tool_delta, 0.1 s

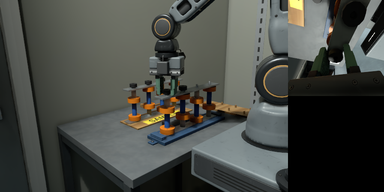R 66 164 712, 0 100 0, 92 0 -38, 32. Base. Camera 1182, -1 25 97, 100 3 0

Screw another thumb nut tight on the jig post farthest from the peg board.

R488504500 B500500500
